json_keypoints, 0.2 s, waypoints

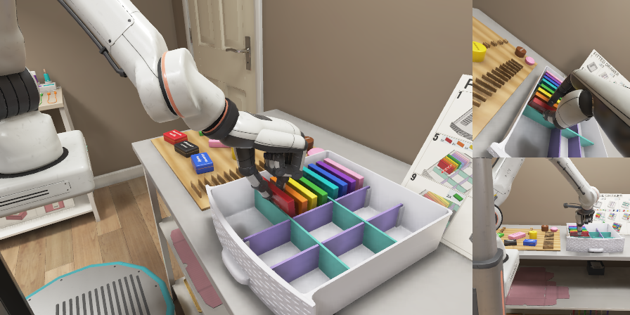R 499 -419 85, 17 -1 -98, 98 -2 17, 0, tips 22 51 176, 23 81 178, 9 64 89, -14 61 79, -31 59 72. Base. Camera 214 -832 406, 40 80 -45, 88 -47 -5
{"arm": {"points": [478.5, -418.7, 203.0, 489.2, -419.3, 83.0, 509.2, -419.7, 86.5], "thumb": [22.1, 51.0, 176.4], "index": [23.2, 80.9, 178.5], "middle": [9.3, 64.4, 89.0], "ring": [-14.0, 60.8, 79.4], "little": [-31.0, 59.0, 72.3]}, "base": [0.0, 0.0, 0.000]}

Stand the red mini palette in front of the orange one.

{"arm": {"points": [480.5, -420.3, 202.3, 490.6, -420.4, 82.3, 510.4, -420.8, 85.7], "thumb": [23.4, 64.1, 172.5], "index": [24.6, 68.6, 173.7], "middle": [9.3, 64.3, 88.8], "ring": [-14.3, 60.8, 79.2], "little": [-30.3, 58.6, 73.0]}}
